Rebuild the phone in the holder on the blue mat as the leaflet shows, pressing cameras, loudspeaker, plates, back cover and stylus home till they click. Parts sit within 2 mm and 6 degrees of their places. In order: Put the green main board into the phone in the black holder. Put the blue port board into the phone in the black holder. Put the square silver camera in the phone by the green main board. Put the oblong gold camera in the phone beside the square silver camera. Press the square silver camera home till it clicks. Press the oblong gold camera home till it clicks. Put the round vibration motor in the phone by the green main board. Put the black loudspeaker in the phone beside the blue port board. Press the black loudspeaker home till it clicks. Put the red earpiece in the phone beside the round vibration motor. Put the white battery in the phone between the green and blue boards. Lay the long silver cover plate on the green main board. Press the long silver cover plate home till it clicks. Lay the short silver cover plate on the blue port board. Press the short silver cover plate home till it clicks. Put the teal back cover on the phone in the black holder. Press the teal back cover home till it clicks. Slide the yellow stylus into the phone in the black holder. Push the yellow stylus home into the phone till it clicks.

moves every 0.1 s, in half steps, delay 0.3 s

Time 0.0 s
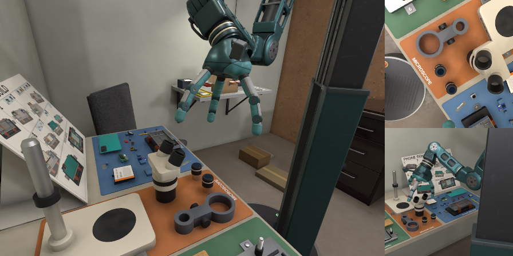C522 R511534346484595474414500550148t500416653i573542653m427542653e551500413

hold
B504500504
B514500514
B529501529
B542502543
R490502502 B553502553
R491502500 B559503558
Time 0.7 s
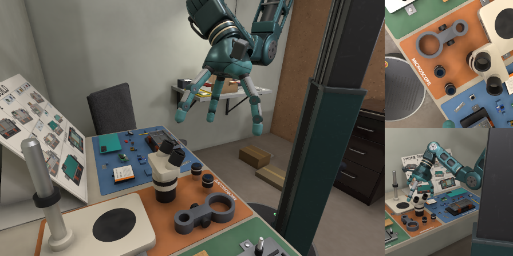C522 R511533344485595473412499547148t500416653i573542653m427542653e546500413

R496502498 B562503562
B560503561
B556503556
B547502548
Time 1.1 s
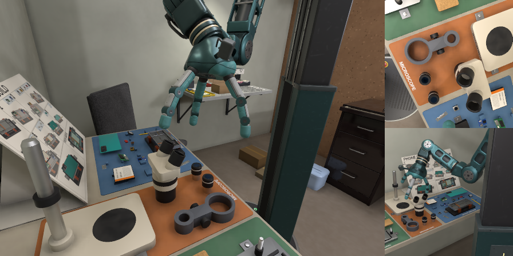C522 R502534339490595471406500533148t500416653i573542653m427542653e531500412

B536502536
B523501522
B509501509
R505498502 B501501505
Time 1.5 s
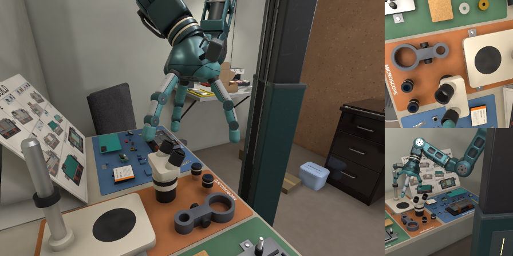C522 R496534330495595470401500517148t500416653i573542653m427542653e510500407

B498501513
B498500525
R501500498 B498500536
B498500545
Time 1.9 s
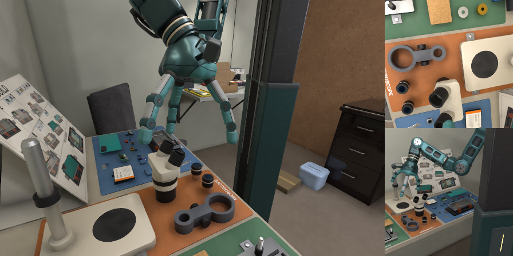C522 R497534329495595470401500514148t500416653i573542653m427542653e508500406

B498500552
B497500560
B496500566
B495500572
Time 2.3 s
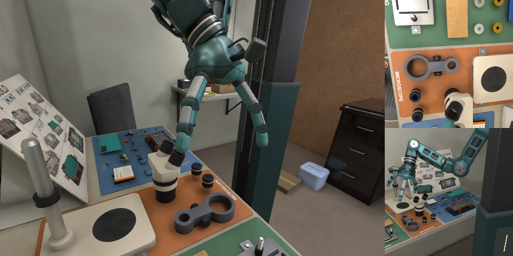C522 R512534324499595469400500501148t500416653i573542653m427542653e513500402

R502500501 B496500576
B496500579
B495500582
R500500500 B495500583
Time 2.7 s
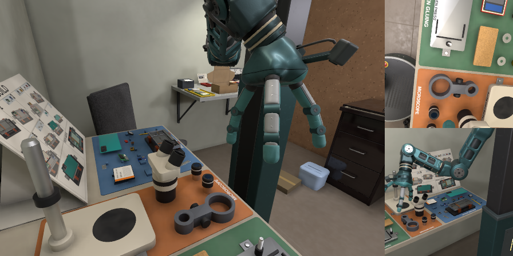C522 R535534321505595470401500484148t500416653i573542653m427542653e521500398

B495500584
B495500582
B495500578
B496500575
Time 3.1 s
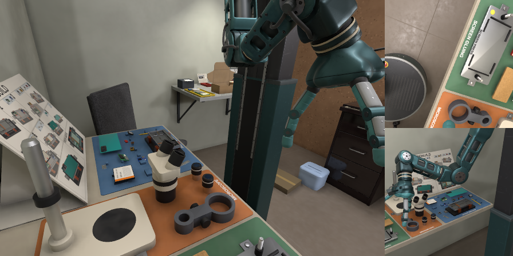C522 R565534322512595472408500460148t500416653i573542653m427542653e533500394

B496500569
B496500563
R498500499 B497500556
B497500548
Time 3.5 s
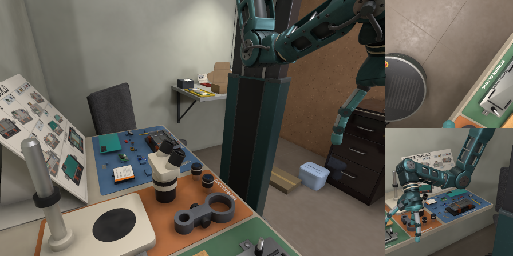C522 R593534331518595475420500441148t500416653i573542653m427542653e545500393

B497500539
B498500530
B499500520
R496500498 B499500510
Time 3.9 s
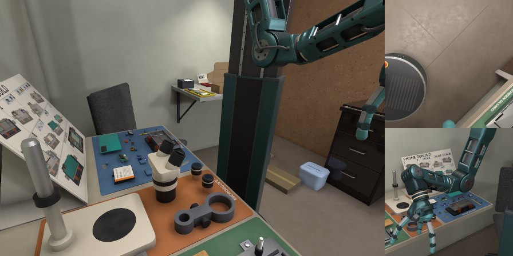C522 R610534340522595478430500429148t500416653i573542653m427542653e554500395

hold
hold
B500500500
R500506500
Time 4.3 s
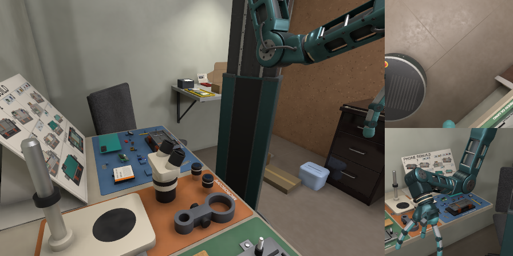C522 R615534344523595479434500425148t500416653i573542653m427542653e557500396

R500518500e500518500
R500532500e500534500
R500534500e501538498
R500522500e501526498
hold
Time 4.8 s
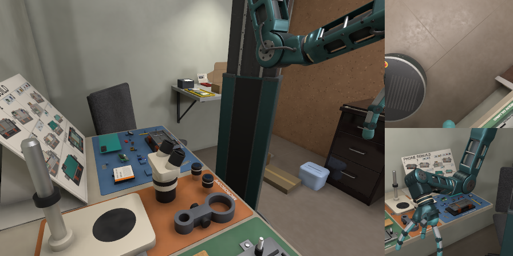C522 R615537344523595480434500425148t500416653i573542653m427542653e557504396

hold
hold
R500500500
hold
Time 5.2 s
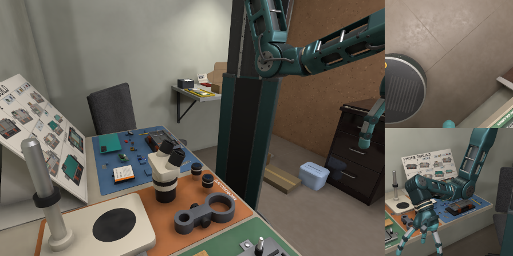C522 R615541344523595480434500425148t500416653i573542653m427542653e557507396

R487494485499504497500
R462482457494514493500
R441472437491522491500
R430468432489526491500
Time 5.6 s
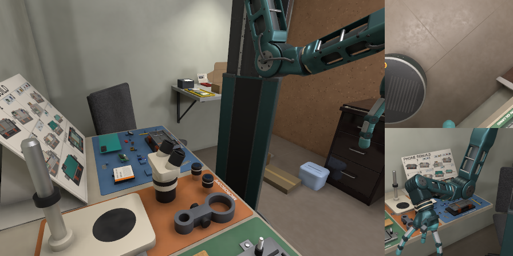C522 R615540344523595479434500425148t500416653i573542653m427542653e557507396

R426468435489526491500
R423468437489524491500
R420466443488524493500
R417464446486524492500
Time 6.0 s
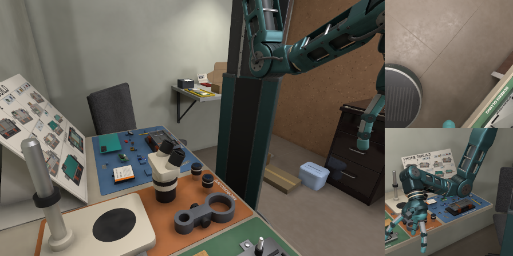C522 R603535331525592469423500437148t500416653i573542653m427542653e552507394

R414466451485524494500
R410466456487524494500
R408466461487526494500
R405466467486526496500
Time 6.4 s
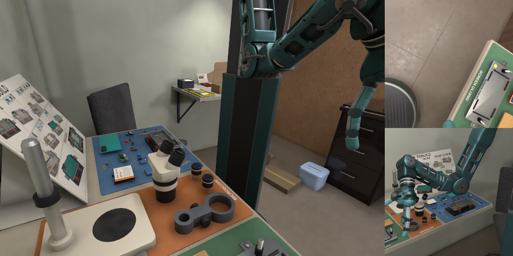C522 R585527318525587457413501451148t500416653i573542653m427542653e546507392

R405466473486524498500
R405464478486524498500
R403464481486524498500
R403466488486524498500
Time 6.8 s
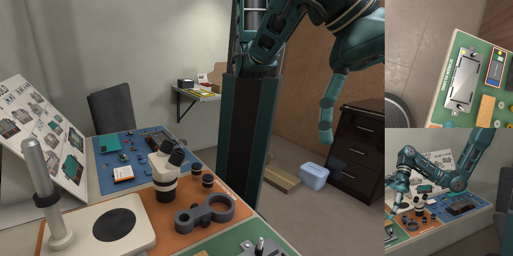C522 R565519310519581445405500468148t500416653i573542653m427542653e539508392

R402464494486524498500
R400464499485524500500
R400464504484524502500
R402464509486524502500
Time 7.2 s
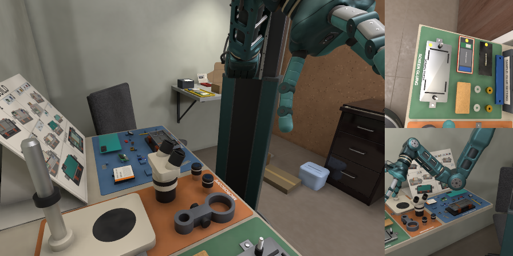C522 R544512306510574434401500485148t500416653i573542653m427542653e533508393

R404464514486524502500
R404464519486524502500
R406464524488524503500
R408462529487524505500
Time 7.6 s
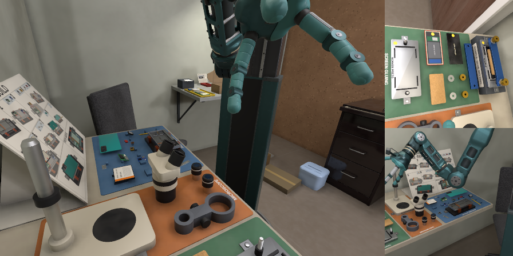C522 R522503307497567426400499503148t500416653i573542653m427542653e527508396

R410462535486524507500
R412464540486524507500
R416478546490524502500
R424506554497524497500
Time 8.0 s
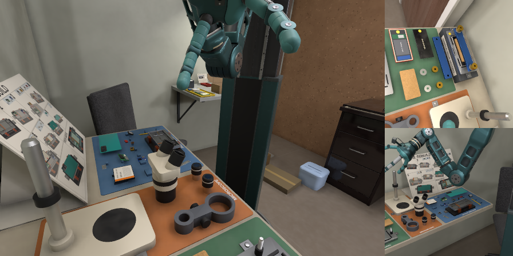C522 R502495313482559421402497520148t500416653i573542653m427542653e522508399

R430530559502524495500
R435536563503524493500
R440536566502524490500
R443534569502524490500
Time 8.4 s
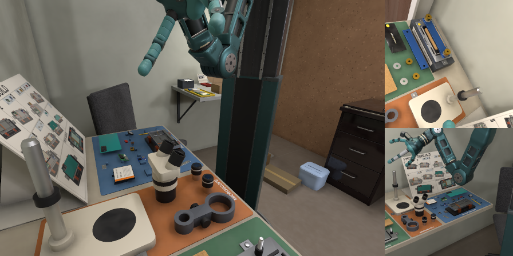C522 R484493323469555422407499537148t500416653i573542653m427542653e518509405

R447534571502524490500
R453534571502526490500
R458534571502526490500
R461532573501524492500
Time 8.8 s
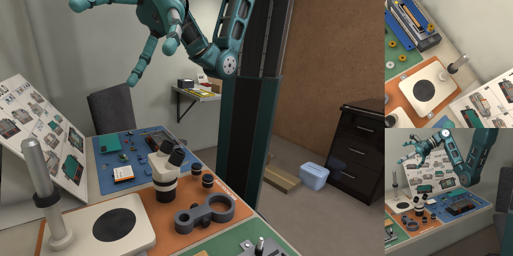C522 R471501338460558429415504552148t500416653i573542653m427542653e521511413

R465532574500524491500
R469530574498526490500
R474530578498528490500
R476534588499530488500
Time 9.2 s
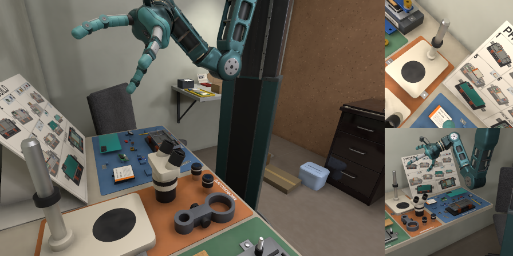C522 R461509356451562438428511568148t500416653i573542653m427542653e527513421

R480536594497532488500
R487536595497534488500
R494534593495534487500
R499532591494534489500
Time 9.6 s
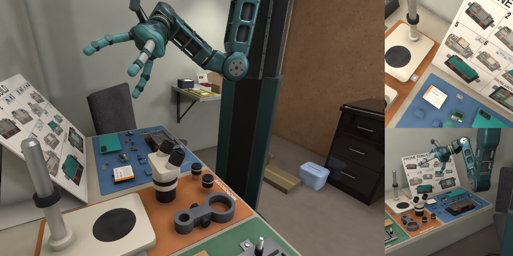C522 R456515372446565447442517580148t500416653i573542653m427542653e532514424

R504532589494536489500
R509530585493536490500
R515530581491534490500
R519528576491536490500
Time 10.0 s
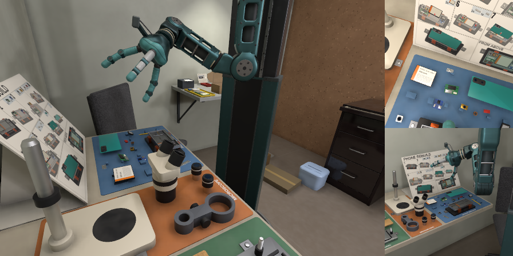C522 R454522392440568458466526590148t500416653i573542653m427542653e542514424

R518522558492530492500
R510512531
hold
hold
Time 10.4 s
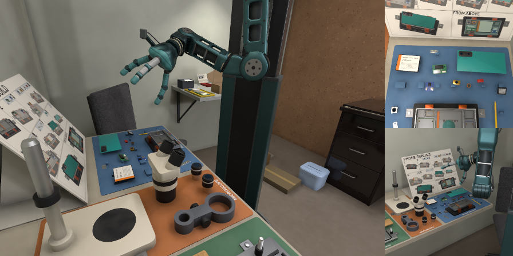C522 R457528410436570469492534594148t500416653i573542653m427542653e551513420

hold
hold
R504502506498504499500
R505504513498508499500
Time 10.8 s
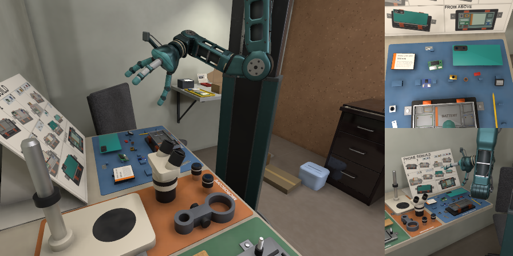C522 R458529412435570471495534594148t500416653i573542653m427542653e552513418

R504504511499506497500
hold
R500500500500500500500
hold
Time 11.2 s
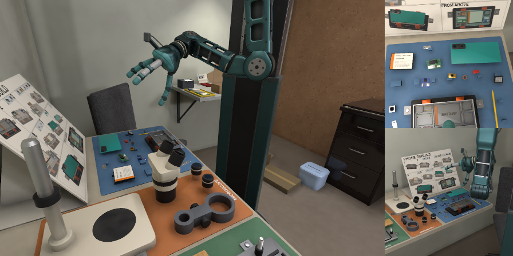C522 R459530414434570473499535594148t500416653i573542653m427542653e553512417

hold
R494498493499502497500t500503500i498499500m502499500
R488498488497504492500t500508500i493496500m507496500
R486500487498506490500t500512500i490494500m510494500
R487500485498506490500t500510500i490494500m510494500
R487500485497504492500t500508500i491495500m509495500
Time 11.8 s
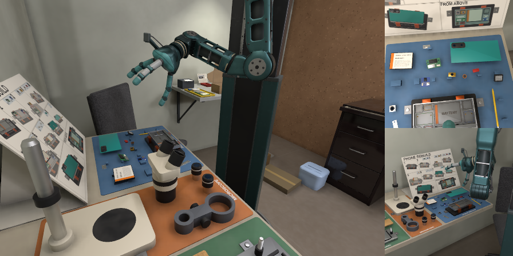C522 R459530413435571473500536593148t500416653i572542653m428542653e553512418

R487500485495504491500t500505500i491495500m509495500
R487502485495506491500t500505500i491495500m509495500
R487504485497506492500t500506500i491495500m509495500
R489508486497504492500t500507500i491495500m509495500
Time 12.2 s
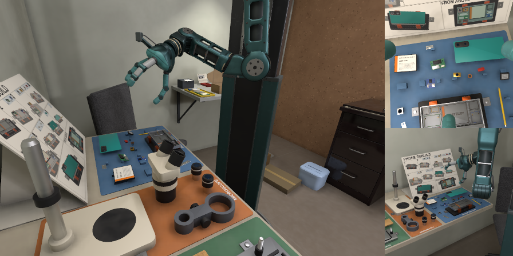C522 R456530410439575474506537593124t500429653i561535653m439535653e551513420

R489510486497504492500t500508500i490494500m510494500
R489514486497506492500t500508500i490494500m510494500
R490516487497506492500t500508500i490494500m510494500
R491520490496504489500t500508500i490494500m510494500
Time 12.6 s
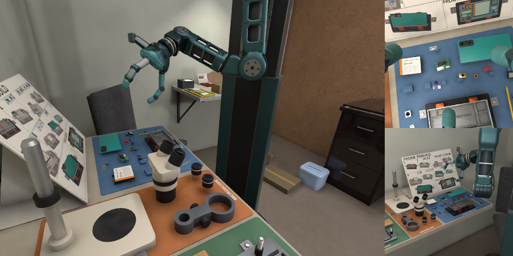C522 R453531407443578474512539591103t500437653i550529653m450529653e549513422

R491524491495504491500t500508500i489494500m511494500
R491528491497504492500t500509500i489494500m511494500
R492528492499504493500t500512500i489494500m511494500
R494528493498504495500t500512500i490494500m510494500
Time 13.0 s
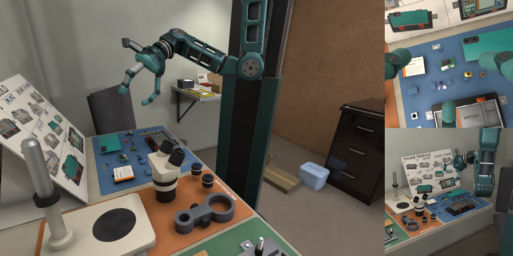C522 R451535404448581474519541589075t500448653i537521653m463521653e546514423

R496530494498504495500t500513500i495497500m505497500
R496530494498504495500t500513499i496498499m504498499
R495530496498504495500t500504499i497498499m503498499
R495530496498502495500t500510496i484491493m516491493
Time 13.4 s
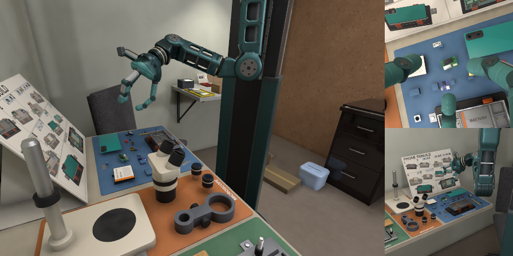C522 R449541403451583474523541588051t500460653i526515653m474515653e545514424

R495528496498502495500t500502500i499500500m501500500
R495528496498504495500t500503501
R495530496498504495500t500500502
R496530494498504495500t500506498i492496497m508496497
